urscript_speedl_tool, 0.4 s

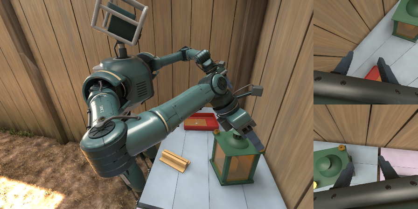R 265 316 355, 59 79 -17, -1 -20 -98, 60. L 337 310 732, 54 80 -28, -84 47 -28, 60. Base. Camera 614, -3 45 89, 100 6 0

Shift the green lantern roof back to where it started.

speedl(in_tool([0.000, 0.034, -0.002, -0.07, -0.02, -0.03]), a=5) # right
rq_move(115) # right
speedl(in_tool([0.000, 0.000, 0.000, 0.00, 0.00, 0.00]), a=5) # left
rq_move(116) # left
set_base([0.000, 0.000, 0.000])
